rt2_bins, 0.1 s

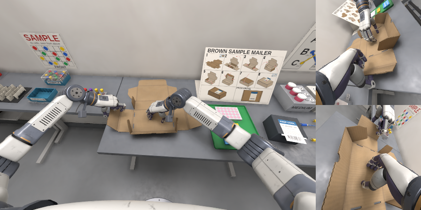R 525 36 17, 0 1 -100, 30 95 1, 52, tips 15 13 124, 21 80 126, 4 80 125, -12 81 121, -28 83 109. L 525 247 50, 5 -11 -99, -40 91 -13, 29, tips 16 -16 107, 16 -78 108, 6 -44 74, -10 -40 66, -22 -39 60. Base. Head 3 50. Camera 123 4 620, 64 4 -77, 6 -100 0

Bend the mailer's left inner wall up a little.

0 128 128 128 128 128 128 156 128 128 128 128 128 128 128 128 128 128 128 128 128 128 128 129 131 135 128 128 128 176 128 128 128 128 128 128 128 128 128 128 128 128 128 128 128 128 128 128 128 128
